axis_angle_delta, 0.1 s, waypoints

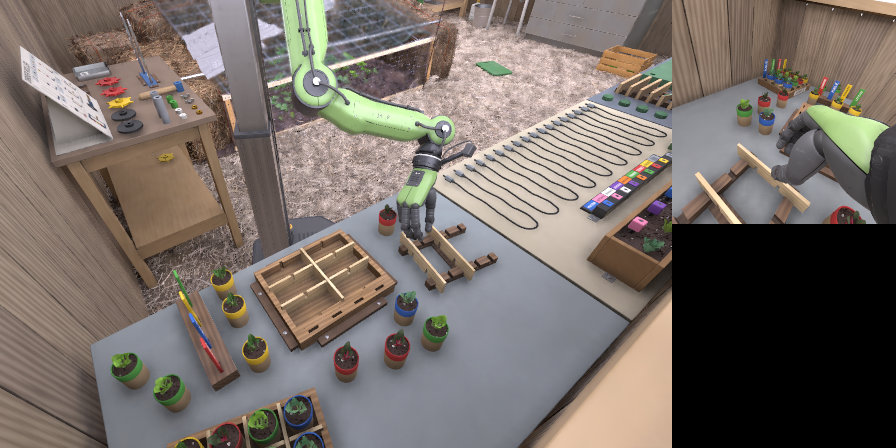R 287 -584 931, 15 -35 -93, -81 -58 9, 26, tips 15 26 125, 24 67 125, 7 67 126, -10 40 66. Base. Camera 29 -1103 1485, 8 71 -69, 99 -13 -2

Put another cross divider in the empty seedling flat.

position: 0.6 -1.3 -3.0; rotation: 0.11 -0.07 -0.99 15.0; gripper: 2.6; thumb: 0.0 0.0 0.0; middle: 0.0 0.0 0.0; ring: 0.0 0.0 0.0
base: 0.0 0.0 0.0
